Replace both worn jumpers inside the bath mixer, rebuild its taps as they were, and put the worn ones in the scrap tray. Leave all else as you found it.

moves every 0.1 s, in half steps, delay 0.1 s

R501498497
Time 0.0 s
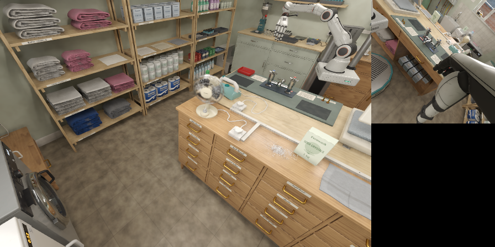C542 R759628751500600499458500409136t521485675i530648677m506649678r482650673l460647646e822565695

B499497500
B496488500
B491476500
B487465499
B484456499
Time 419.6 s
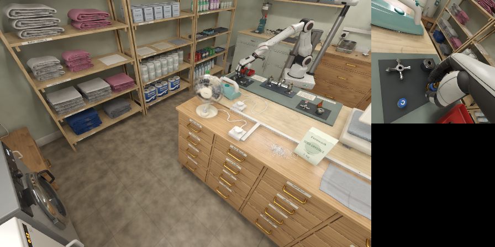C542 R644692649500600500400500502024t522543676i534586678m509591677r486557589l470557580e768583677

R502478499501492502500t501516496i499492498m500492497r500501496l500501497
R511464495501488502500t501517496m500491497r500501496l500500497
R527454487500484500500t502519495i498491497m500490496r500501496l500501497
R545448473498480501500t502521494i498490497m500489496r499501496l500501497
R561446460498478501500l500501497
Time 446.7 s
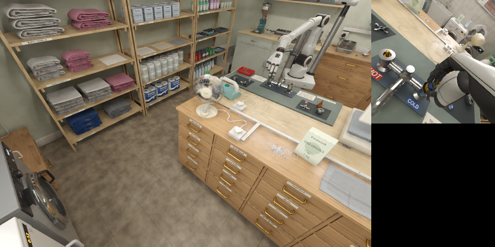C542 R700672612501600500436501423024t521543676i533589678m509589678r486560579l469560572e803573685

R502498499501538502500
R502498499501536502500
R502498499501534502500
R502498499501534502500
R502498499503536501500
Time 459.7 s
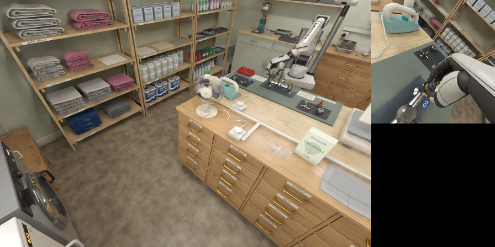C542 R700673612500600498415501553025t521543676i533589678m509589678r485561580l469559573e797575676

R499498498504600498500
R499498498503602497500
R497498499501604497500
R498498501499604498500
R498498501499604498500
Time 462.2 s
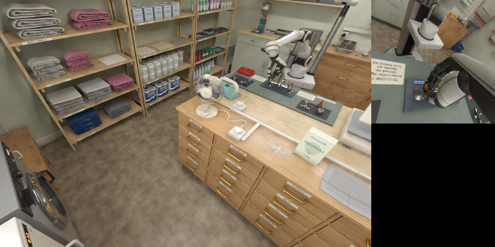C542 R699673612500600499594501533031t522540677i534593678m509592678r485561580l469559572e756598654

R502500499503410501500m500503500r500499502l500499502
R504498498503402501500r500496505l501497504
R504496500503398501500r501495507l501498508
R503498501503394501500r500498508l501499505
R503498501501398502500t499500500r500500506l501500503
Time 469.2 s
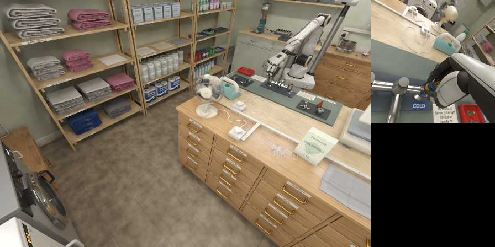C542 R700673612501600499407500464023t520544676i533588678m508588677r486560580l469559572e807573687

R500498500502554499500
R500498500502568499500
R500498500502580499500
R500496500502590499500t508539485i497479493r500501499
R501496502502596499500
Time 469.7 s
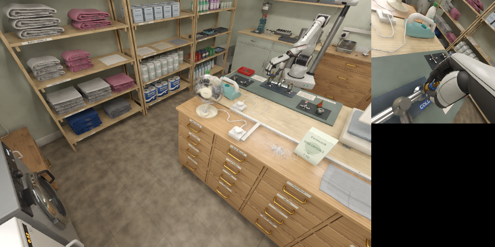C542 R700673612500600499403501526023t520544676i533588678m508588677r486560580l469559572e802574682

R500498500502598499500
R500498500501598497500
R500498500501598497500
R500498500500594496500
R500498500500576496500
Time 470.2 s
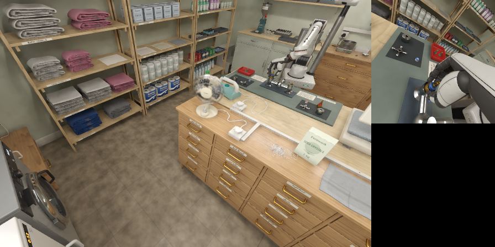C542 R699673612498600499462500593023t520544676i534587678m508588677r486561579l469559572e785580661

R501498502500558496500
R501496502498544496500
R501498502499540498500
R503498501499540498500
R501496502498540496500
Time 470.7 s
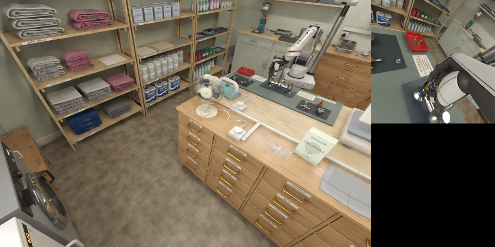C542 R699673612499600501511500599023t520544676i534587678m508588677r486561579l469559572e773588652

R501496502498540496500
R503496501497540499500
R503496501497542499500t510540484i496480492
R503496501497542499500
R503496501499540498500
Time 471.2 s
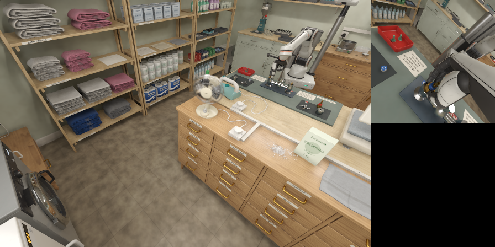C542 R699673612499600500548500588022t517544676i534586678m509589678r486561579l469559572e766594649

R504496500499540498500t514539485
R504496500497542499500
R504496500498542501500
R504496500498534501500
R504496498497524499500t516540484m499480491
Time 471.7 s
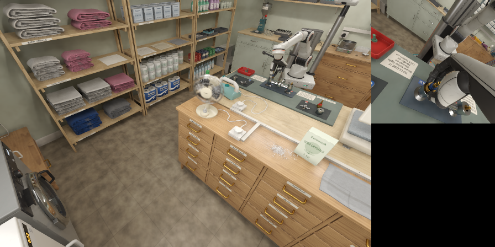C542 R699673613499600501577500564022t515544675i535585677m509590678r486561579l469559572e759598649

R504496498497518499500
R503498501501496502500t519539484m499479491
hold
Rt520540484
R503498501
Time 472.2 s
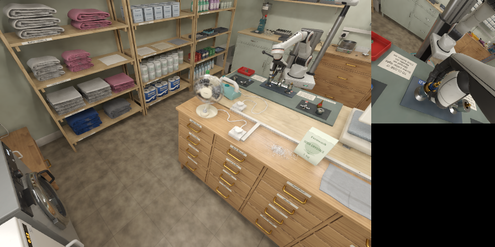C542 R699673613499600501578500562022t515544675i535585677m510590678r486561579l469559572e759598650

hold
Rt514527492i497488496m499486495
R503498501497502499500t503506499i499497499m500496499
R503498501497500499500t500499500i500501500m500501500
R503498501497496499500t500499500i500502500m500501500
R503498501500490500500t501499500i500502500m500502500
R501498502500484500500t501498500i500502500m500502500
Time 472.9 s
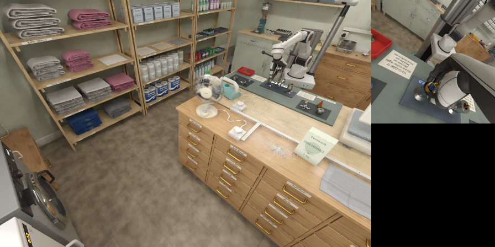C542 R699673613500600499576500565027t515542676i535587678m510592678r486561579l469559572e759598650

R501496502500472500500t502494500i499508500m500507500r500499502l500499502
R503496501501456502500t504488500i500516500m499511500r500495505l501496504
R503496501501444502500t504485500i499518500m499515500r500497509l501497507
R503494501500442500500t504489501m499510500r500499505l501499505
R503490501500450500500r500500503l501500503
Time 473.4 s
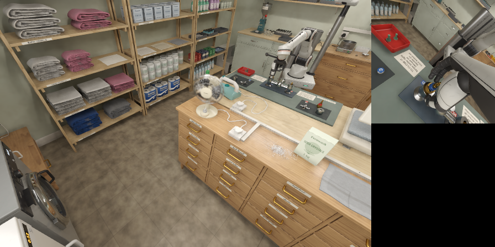C542 R699673613501600499547500588056t519528676i535605678m509606678r486557586l469556578e764595649

R503480501501466502500r500500503l501500502
R501466502501478502500t501500500l500500502
R501448502501478502500r500500503l500500502
R501432502501474502500r500500503l500500502
R501426502500472500500r500500503l501500502
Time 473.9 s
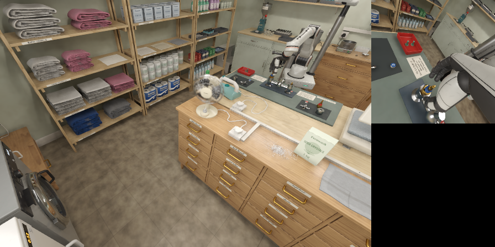C542 R699664612500600499517501598062t521525677i534608678m509608678r486557590l469556581e771589651

R491434506502472499500r500500503l501500503
R470456512502472499500
R449486518500472500500
R428510525501470502500
R417526529501470502500
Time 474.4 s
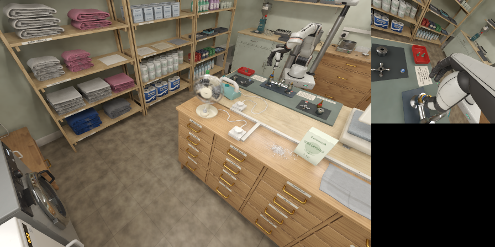C542 R691652615501600500489500599062t521525677i534608678m509608678r486557594l470556584e774587654

R411536532499472503500
R408540533499472503500
R408540533499472503500
R409540530499470503500
R411540530498470505500
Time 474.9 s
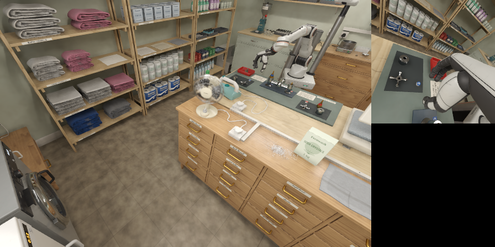C542 R666663624502600501463500593062t521525677i534608678m509608678r486557594l470556584e766590656

R410542532498472505500
R411542532498472505500
R410544532499470503500
R413540531499470503500
R417538529498472505500
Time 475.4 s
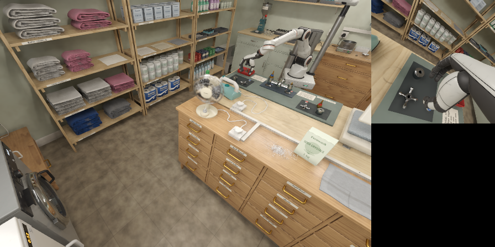C542 R641675632503600501438501578062t521525677i534608678m509608678r486557594l470556584e756596658

R428532525498472505500
R444526521498474505500
R459518517498480505500
R476512510498488505500
R491506504
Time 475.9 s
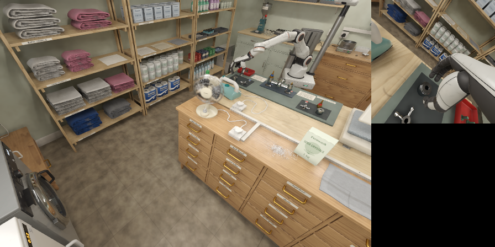C542 R625682638502600501421501562062t521525677i534608678m509608678r486557594l470556584e748601661

hold
hold
R503508501t500501500m500499500
R503520501500500500500t500505500i499496501m500495500
R503530501
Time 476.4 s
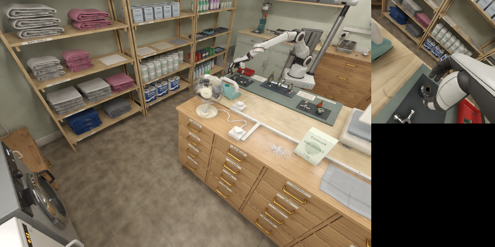C542 R624684638500600500421500561061t521525677i534608678m509608678r486557594l470556584e748601662

R502534499t500505500i500495500m500495500
R503530501t500504500i500494500m500495500
R503522501t500504500i500494500m500495500
Rt500504500i500495500m500495500
Rt500504500i500494500m500495500
